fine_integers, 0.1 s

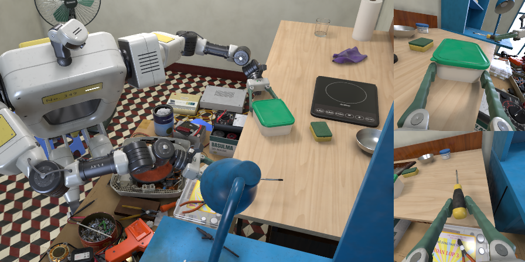R 628 372 63, 47 77 -43, 85 -53 -2, 28. L 310 764 32, 92 -32 -21, -33 -94 0, 114. Camera 1375 -150 988, -69 37 -62, 47 88 0
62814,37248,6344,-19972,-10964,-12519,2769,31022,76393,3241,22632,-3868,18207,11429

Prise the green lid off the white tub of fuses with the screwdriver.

66008,37313,4701,-20672,-10824,-12498,0,30153,78574,3268,22280,-4551,17794,11212
